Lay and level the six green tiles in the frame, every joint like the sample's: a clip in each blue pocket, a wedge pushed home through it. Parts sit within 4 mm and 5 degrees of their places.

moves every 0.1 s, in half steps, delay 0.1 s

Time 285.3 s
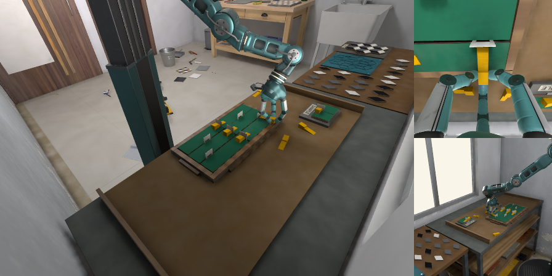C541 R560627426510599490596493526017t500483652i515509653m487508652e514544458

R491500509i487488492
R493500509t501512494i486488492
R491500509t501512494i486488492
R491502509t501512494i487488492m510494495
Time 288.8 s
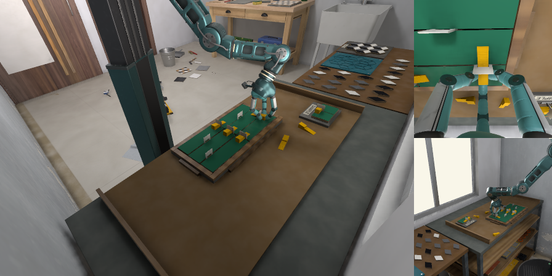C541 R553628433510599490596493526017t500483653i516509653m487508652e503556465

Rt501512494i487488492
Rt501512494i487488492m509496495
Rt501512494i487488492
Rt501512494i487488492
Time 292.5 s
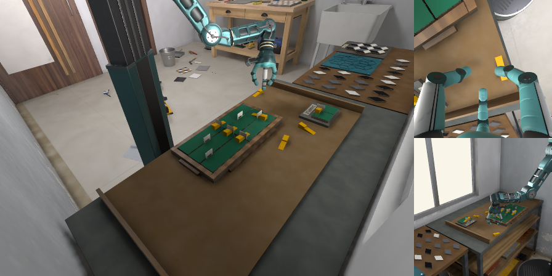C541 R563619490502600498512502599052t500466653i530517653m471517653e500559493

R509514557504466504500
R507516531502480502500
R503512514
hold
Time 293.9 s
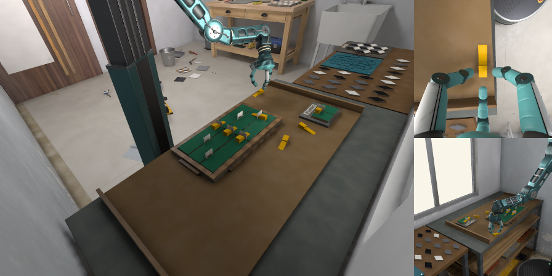C541 R565628504499600501483499599040t500472653i525515653m476514653e501556498

R500538500t500506500i495497500m505497500
R500524500t500506500i495497500m505497500
Rt500506500i495497500m505497500
R500500500t500506500i495497500m505497500
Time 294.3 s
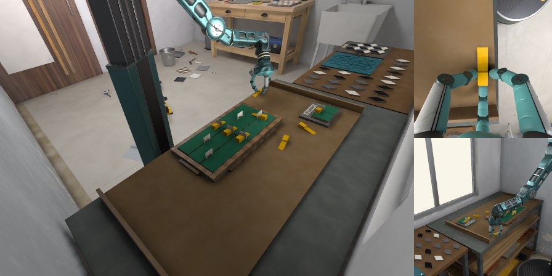C541 R565635504500600501483499599026t500480653i519511653m481511653e504555499

Rt500506500i495497500m505497500
Rt500500499i499500499m505497499
Rt500504498i495497498m504497498
Rt500509496i489494495m509495495
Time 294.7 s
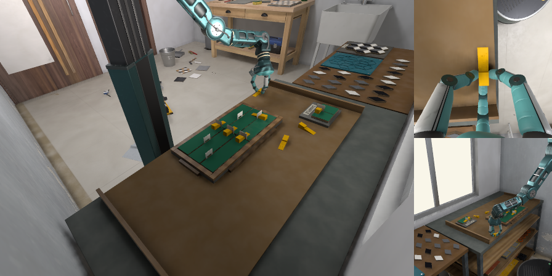C541 R565635504500600501483499599021t500482653i518510653m485509653e504555499

Rt500513494i484491492m513493492
Rt500511495i486492493m511494494
hold
hold
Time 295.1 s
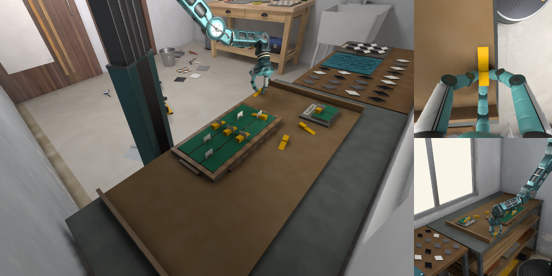C541 R565635504500600501483499599017t500484652i517510653m486508652e504555499

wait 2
R514478503500512496500
R529456505501526492500
R545434508503542490500i486491492m511494494
R551426507505556489500
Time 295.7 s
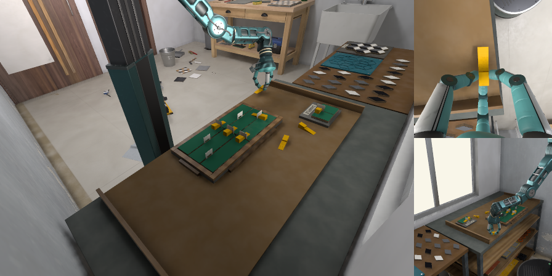C541 R568629505503600501495499600017t500484652i517510653m486508652e505553500

R559416505507566487500t500511495i485491492
R560414500509570487500i486491492
R564416492513568485500i486490492m512494494
R561424482514568483500i485490492
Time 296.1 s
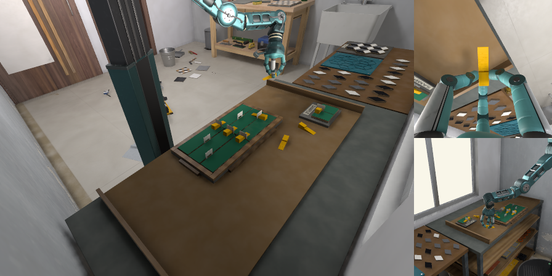C541 R581612506514599502540492591017t500484652i517510653m486508652e516543501

R553448463516568480500i485490492
R543472446516568478500i485490492
R532490431516568482500i485490492
R523498424517568488500i485490492
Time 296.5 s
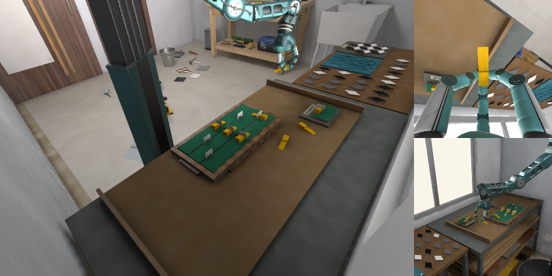C541 R592603497529596503575475561017t500484652i517510653m486508652e523536495

R516502414519568492500i485490492
R509504407519570492500i485490492
R499504400518570496500i485490492
R490506396518570500500i485489491
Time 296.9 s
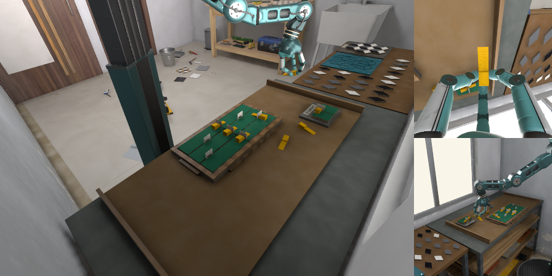C541 R595603482535594500592466521017t500484652i517510653m486508652e525536483

R482508389516570503500i485489491
R473508384516570503500i486489492
R467508379516570501500i486489492
R460508375516570501500i486489492
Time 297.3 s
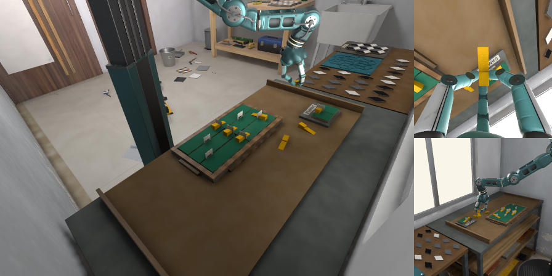C541 R590605456532594494588468464017t500484652i516510653m486508652e524536469

R452508374514568501500i486489492
R446504374512568501500i486489492
R438504375512566503500i486489492
R433504380512564503500i486489492
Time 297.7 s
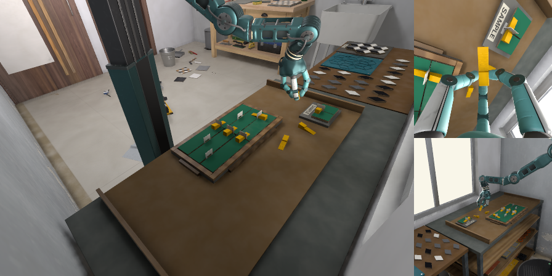C541 R580606430527596488559474424017t500484652i516510653m486508652e517539454

R425502386512562503500i486489492
R416502391512562503500i486489492
R408500396510562501500t501512495i486489492
R402500401508560499500t501512495i486489492
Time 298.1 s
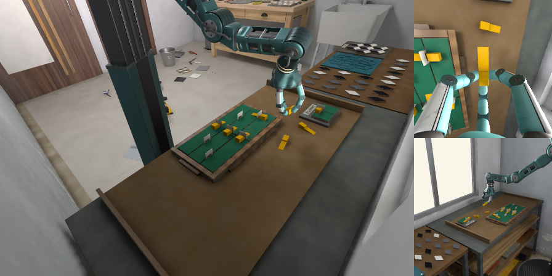C541 R564607407519597487520483404017t500484652i516510653m486508652e507541440

R395498409506560497500i486489492
R388498418506562495500t501512494i486489491
R381500435506562495500t501512494i486489491
R375500447506562495500i486488492
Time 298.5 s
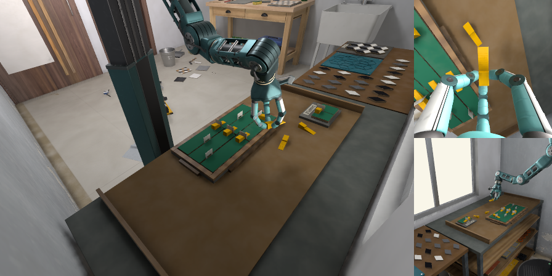C541 R542606388515598484477488403017t500484653i516510653m486508652e492548434

R368500468504562496500i486488492
R364500486504562496500t501511495i486488492
R364502511506560495500t501511495i486488492
R370504532510558497500t501511495i486488492m511494494
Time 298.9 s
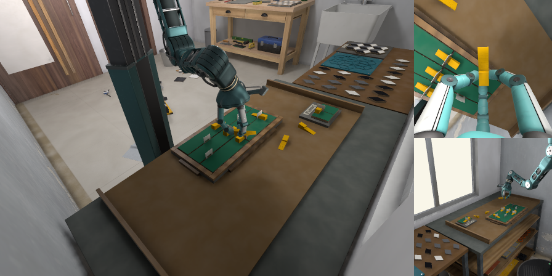C541 R518606383512598482442492419017t500484653i517510653m486508652e474558438

R383518557514556501500i486488492
R399532576516554503500i486488492
R422546588518550504500t501511494i486488491
R442548590518546504500t501511494i486488491m511494494
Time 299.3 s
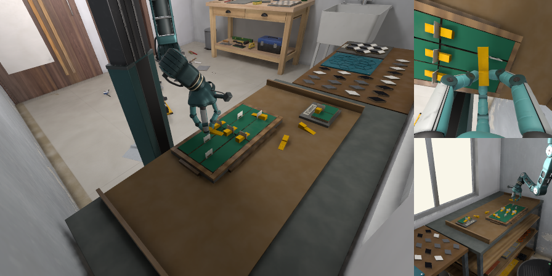C541 R491611395506599489412500452017t500484653i517510653m486508652e461568454

R461544576516534505500t501512494i486488491m511494494
R475536557510520503500t501512495i486488492m511494494
R489520529506510501500t501511495i486488492m511494494
R497508508502504502500t501512495i486488492
